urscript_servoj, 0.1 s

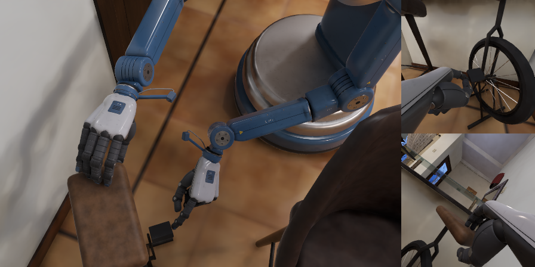R joints 53 -1 -60 59 61 -7 -18, 915 310 698, 48 57 -67, 42 52 74, 65, tips 21 23 176, 30 108 178, 6 111 178, -18 106 173, -39 128 155. L joints 4 6 -9 80 -44 -50 118, 758 335 330, 62 -9 -78, -25 -97 -9, 0, tips 46 -111 134, 41 -156 172, 8 -57 91, -14 -53 84, -31 -53 77. Torso joints 155. Camera 890 751 1708, -20 -40 -89, -91 41 2
servoj([0.9196, -0.0162, -1.0405, 1.0256, 1.0562, -0.1253, -0.3149]) # right
rq_move(133) # right
set_thumb([0.021, 0.023, 0.176]) # right
set_index([0.030, 0.108, 0.178]) # right
set_middle([0.006, 0.111, 0.178]) # right
set_ring([-0.018, 0.106, 0.173]) # right
set_little([-0.039, 0.128, 0.155]) # right
servoj([0.0683, 0.1024, -0.1590, 1.3910, -0.7708, -0.8798, 2.0551]) # left
rq_move(255) # left
set_thumb([0.046, -0.111, 0.134]) # left
set_index([0.041, -0.156, 0.172]) # left
set_middle([0.008, -0.057, 0.091]) # left
set_ring([-0.014, -0.053, 0.084]) # left
set_little([-0.031, -0.053, 0.077]) # left
set_torso([0.155])

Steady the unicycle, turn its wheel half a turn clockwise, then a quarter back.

servoj([0.9167, -0.0237, -1.0219, 1.0233, 1.0374, -0.1506, -0.3095]) # right
rq_move(161) # right
set_thumb([0.023, 0.039, 0.174]) # right
set_index([0.030, 0.101, 0.177]) # right
set_middle([0.006, 0.105, 0.177]) # right
set_little([-0.039, 0.128, 0.154]) # right
servoj([0.0829, 0.0702, -0.1661, 1.3308, -0.8062, -0.8651, 2.0900]) # left
set_index([0.042, -0.152, 0.173]) # left
set_middle([0.008, -0.057, 0.090]) # left
